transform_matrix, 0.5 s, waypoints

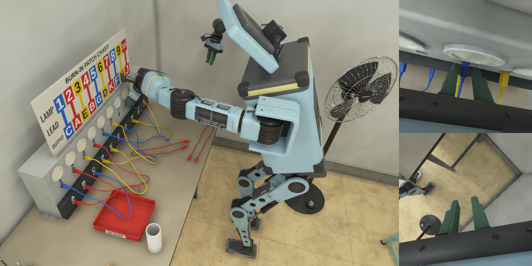R 441 -441 214, 14 21 -97, 84 -54 0, 22. L 734 21 147, 51 3 -86, 4 -100 -1, 25. Base. Camera 106 1056 1016, 18 -72 -67, -96 -28 5
right matrix: 0.525 0.840 0.136 0.441 0.814 -0.542 0.207 -0.441 0.248 0.002 -0.969 0.214; gripper: 0.022
left matrix: 0.862 0.039 0.506 0.734 0.030 -0.999 0.025 0.021 0.506 -0.007 -0.862 0.147; gripper: 0.025
base: 0.000 0.000 0.000

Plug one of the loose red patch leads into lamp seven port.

left matrix: 0.862 0.031 0.506 0.718 0.024 -1.000 0.020 0.021 0.507 -0.005 -0.862 0.160; gripper: 0.022
